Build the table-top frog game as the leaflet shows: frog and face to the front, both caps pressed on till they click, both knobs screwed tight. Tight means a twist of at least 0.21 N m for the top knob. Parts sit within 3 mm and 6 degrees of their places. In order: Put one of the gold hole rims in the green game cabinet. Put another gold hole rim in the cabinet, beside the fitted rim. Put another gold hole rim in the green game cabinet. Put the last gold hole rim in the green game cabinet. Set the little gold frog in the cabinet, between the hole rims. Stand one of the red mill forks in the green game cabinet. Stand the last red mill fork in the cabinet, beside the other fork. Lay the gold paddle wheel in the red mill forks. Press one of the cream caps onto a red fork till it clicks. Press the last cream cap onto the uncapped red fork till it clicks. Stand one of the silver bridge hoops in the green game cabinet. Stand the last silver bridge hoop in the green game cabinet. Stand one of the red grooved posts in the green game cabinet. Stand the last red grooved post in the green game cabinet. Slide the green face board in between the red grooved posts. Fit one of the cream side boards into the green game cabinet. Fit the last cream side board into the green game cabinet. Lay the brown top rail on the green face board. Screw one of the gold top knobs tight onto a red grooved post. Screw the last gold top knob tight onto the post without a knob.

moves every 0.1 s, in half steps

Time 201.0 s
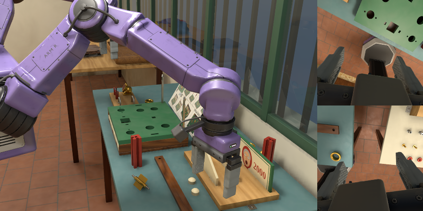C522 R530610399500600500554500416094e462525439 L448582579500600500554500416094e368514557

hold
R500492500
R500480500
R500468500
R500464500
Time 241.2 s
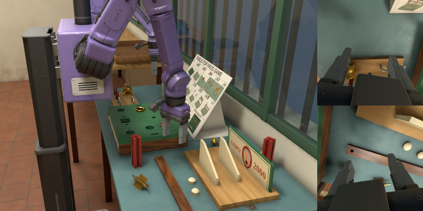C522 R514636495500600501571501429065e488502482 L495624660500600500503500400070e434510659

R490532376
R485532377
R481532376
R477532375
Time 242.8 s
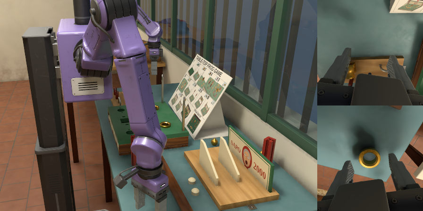C522 R494655426500600500571500429068e474519439 L495624660500600500503500400070e434510659

hold
hold
R500512500
R498524500e521518496
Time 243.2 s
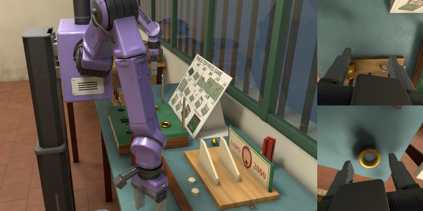C522 R494656426500600500571500429068e475519439 L495624660500600500503500400070e435510659

R498534500
R498532498
R500522500
hold
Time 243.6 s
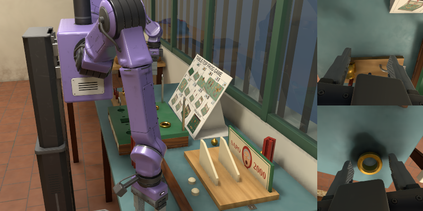C522 R494661426500600500571500429068e479524438 L495624660500600500503500400070e434510659

R498502500
R498500500500500500460
R500500500500500500460
R500500500502500500460
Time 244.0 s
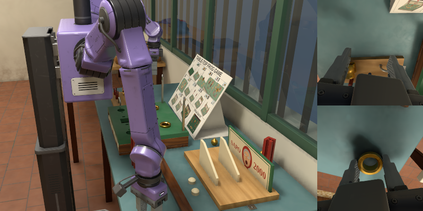C522 R493661426500600500571500429045e479524437 L495624660500600500503500400070e435510659

R500500500500500500460
R500500500500500500490
R500500500500500500490
R500500500500500500490
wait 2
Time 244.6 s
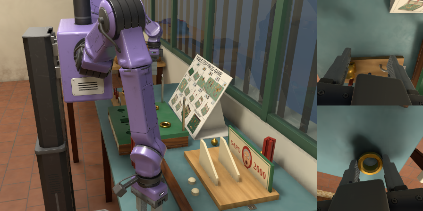C522 R493661426500600500571500429045e479524437 L495624660500600500503500400070e435510659

hold
hold
R502484502
R506466511
R519442536
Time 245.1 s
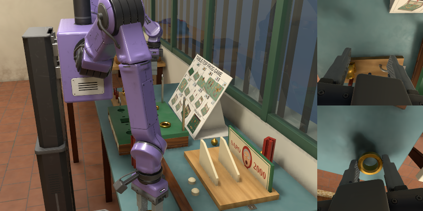C522 R494658427500600500571500429045e478522439 L495624660500600500503500400070e435510659

R534430566
R546426588
R550430601
R550436608
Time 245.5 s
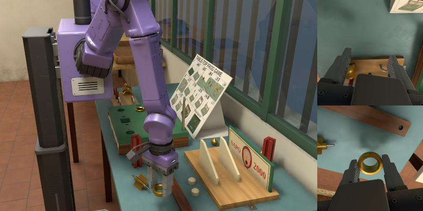C522 R502644442500600499571499429045e480510452 L495624661500600500503500400070e435510659

R548440609
R546444611
R545444613
R545444615
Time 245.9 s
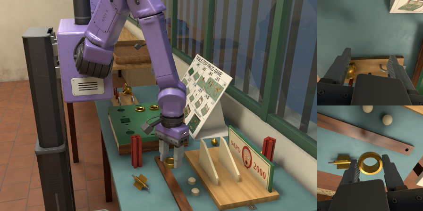C522 R510634462500600499571499429045e481502468 L495624660500600500503500400070e435510658

R545444615
R543444616
R538444617
R536444617
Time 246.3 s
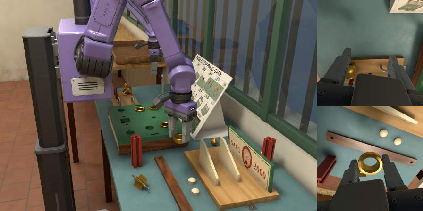C522 R518624483500600499571499429045e477497482 L495624660500600500503500400070e435510659

R534444619
R534442621
R532442620
R529442622
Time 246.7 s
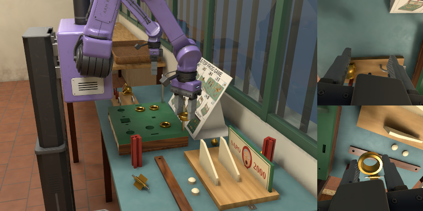C522 R523614504500600499571499429045e472494493 L495624661500600500503500400070e435510659

R527444621
R525446623
R523448625
R520452628e496508552
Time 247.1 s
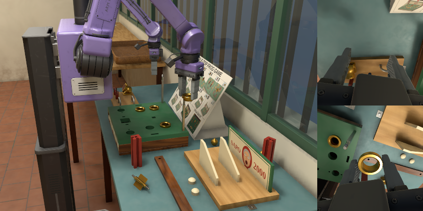C522 R528605526500600499571499429045e469494502 L495624660500600500503500400070e435510659

R518460630
R514478627e527516542
R512498618e546520525
R510520587e550522516
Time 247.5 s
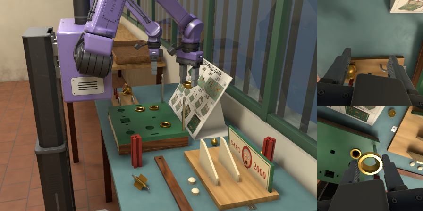C522 R530602548500600499571499430045e472497510 L495624661500600500503500400070e435510659

R507530550e538520515
R504524519e520512510
Re507504505
hold
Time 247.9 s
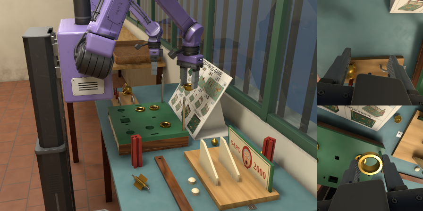C522 R530606552500600500571500429045e477499512 L495624660500600500503500400070e435510659

hold
hold
B499500500
B492500500
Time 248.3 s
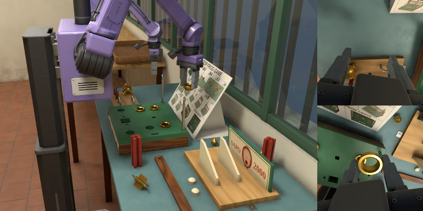C522 R530606552500600500571500429045e477499512 L495624660500600500503500400070e434510659

B478500500
B462500500
B449500501
B442500501
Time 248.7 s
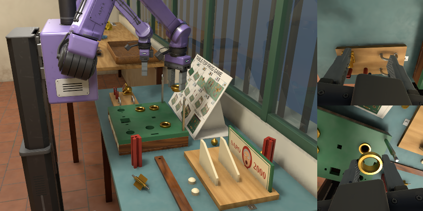C522 R515606548500600500571500429045e464499509 L479624657500600500503500400070e421510655

B440500501
B444500500
B453500500
R506502501500500502500 B466500500
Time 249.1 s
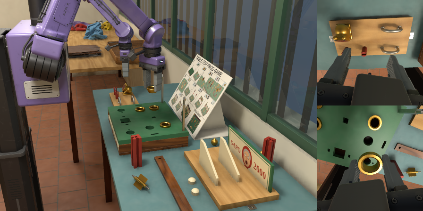C522 R492605543501600500571500430045e442499504 L457624651500600500503500400070e399510650

B482500500
hold
hold
hold
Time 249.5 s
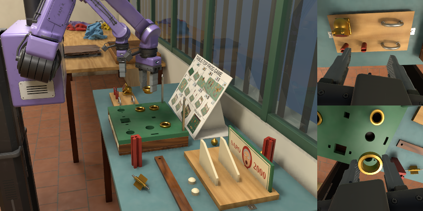C522 R491606543500600500571500430045e437499503 L455624651500600500503500400070e394510649

hold
hold
hold
hold
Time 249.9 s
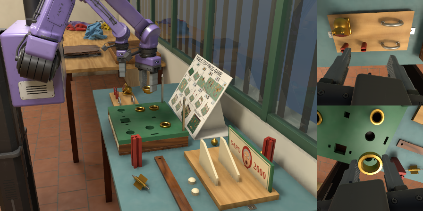C522 R490606542500600500571500430045e437499503 L454624651500600500503500400070e395510649

hold
hold
hold
hold
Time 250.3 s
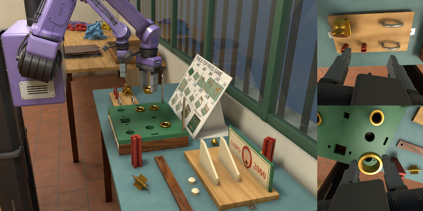C522 R491606543500600500571500430045e437499503 L455624651500600500503500400070e395510649

R498514500e515504497
R500536500e529512496
R502568500
R504592501
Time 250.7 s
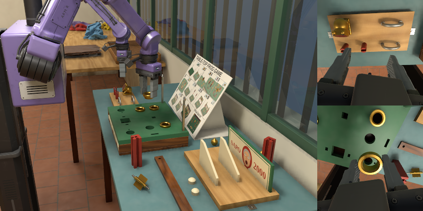C522 R491614543499600500571500430045e442501503 L455624651500600500503500400070e395510649

R502596500
R502590502
R502590502
R502596500
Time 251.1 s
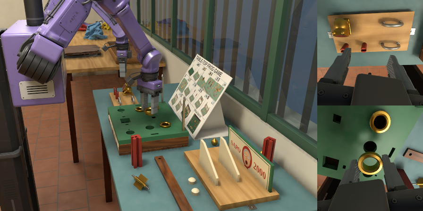C522 R491631543499600500571500430045e450509509 L455624651500600500503500400070e395510649

R500586500
R502564500
R502534500
hold
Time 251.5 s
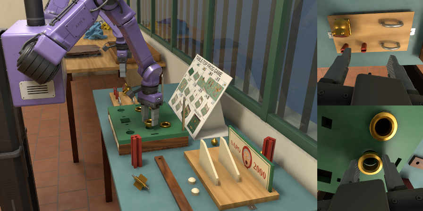C522 R492642543500600500571500430045e456516514 L455624651500600500503500400070e395510649

hold
hold
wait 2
R498502500
R498506500
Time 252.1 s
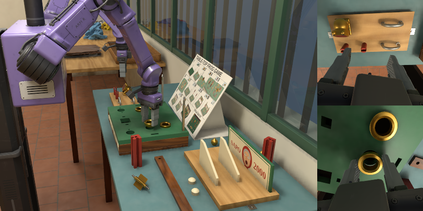C522 R491642543500600500571500430045e456517514 L455624651500600500503500400070e395510649

R498510498
R500510498
R500510498
R500510500
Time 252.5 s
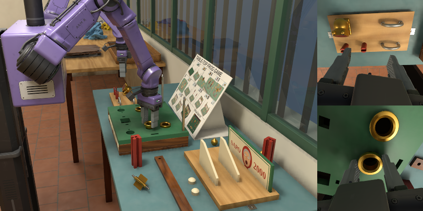C522 R491644543500600500571500430045e457518514 L455624651500600500503500400070e395510649

R498512500
R500510500
R500510500
R500508500
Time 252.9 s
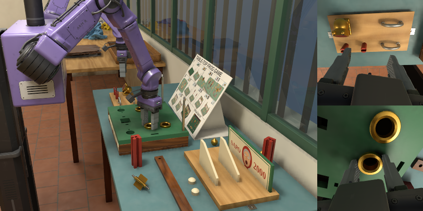C522 R491646543500600500571500430045e458519515 L455624651500600500503500400070e395510649

R498506500
hold
hold
R500502500500500500515 L503510515500496500500
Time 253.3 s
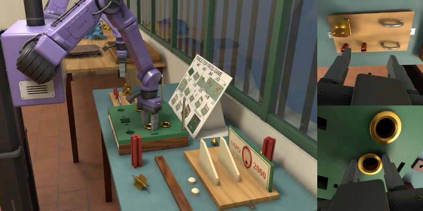C522 R491647543500600500571500430045e458520516 L455624651500600500503500400070e395510649

R500502500500500500513 L506522532500490500497
L510538555500484500500
R500498500 L513550570500480500500
R500486500 L513556578500478500500
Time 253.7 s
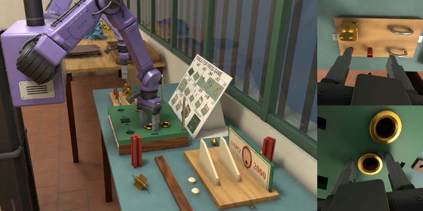C522 R491647543500600500571500430058e458520516 L456630659500600500512500401067e398514652

R501470494 L513556578500476500500
R503458462500506500500 L511546567502480498500e521544529
R506456426500510500504 L508536553502484498500
R508460396500514500500 L504520529
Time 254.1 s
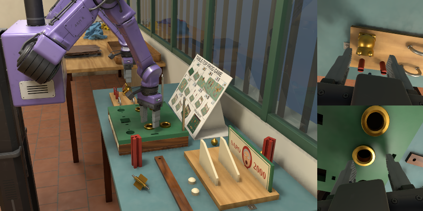C522 R492640537500600500569500428060e456514510 L458639672500600500524500403067e402523658

R510464386502516502505
R511468382500518502500
R510470384500516502500
R510476396498514500500
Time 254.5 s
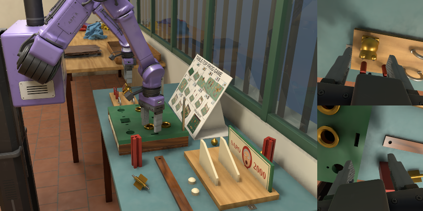C522 R494634516500600500561501421065e455508496 L459640673500600500526500403067e403524658

R507478410498514500504
R509480412498514500500
R508478406500514500500
R511476394500514500500
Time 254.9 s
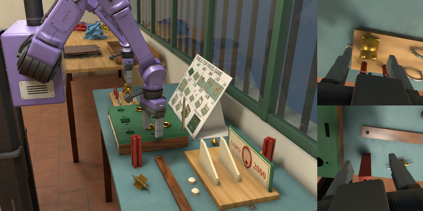C522 R495630500500600500554500416069e453504486 L459640673500600500526500403067e403524658

R510474386500516500500
R510474384498516502500
R509476390498514502500
R509480414498512500500
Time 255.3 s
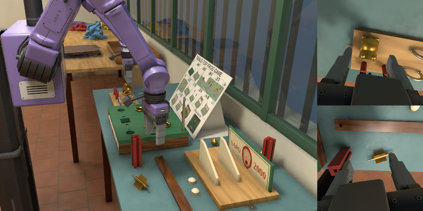C522 R497626479500600501546501411069e449502474 L459640673500600500526500403067e403524658

R506486440498508500500
R504492468
hold
hold
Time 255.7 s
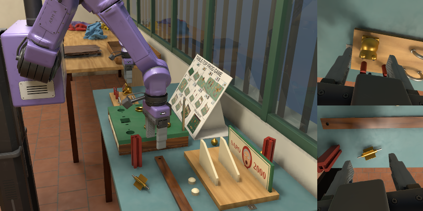C522 R498624471500600500543500410069e447502470 L459640673500600500526500403067e403524658

hold
L500512500
L502526500
L502546500
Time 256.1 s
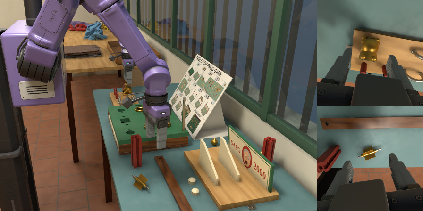C522 R498624471500600500543500410069e447502470 L459642673500600500526500403067e404525659

L502558500
L500566502
L500564500500500500500
L500554500
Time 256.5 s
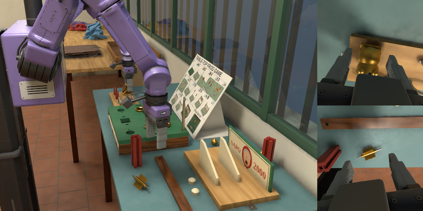C522 R498624471500600500543500410069e447502470 L459653674500600500526500403067e410531660

L500540498
L500522500
L500510500
hold
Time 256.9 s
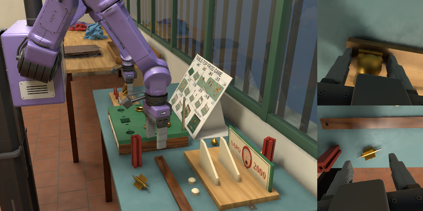C522 R498624471500600500543500410069e447502470 L459658673500600500526500403067e412535661

L500500500500500500460
L500500500500500500460
L500500500500500500460
L500500500500500500490
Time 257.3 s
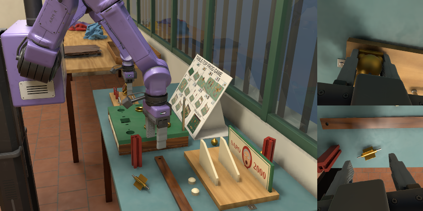C522 R498624471500600500543500410069e447502470 L459658673500600500526500403044e413535661

L500500500500500500490
L500500500500500500490
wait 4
L500482500
L500462498e478478500
L505430487
L510410469
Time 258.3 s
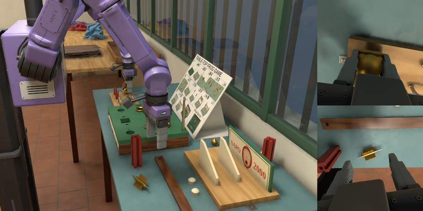C522 R498624471500600500543500410069e447502470 L459653673500600500526500403044e410531660

L522410437
L532426408
L540450388
L544466380e541466445
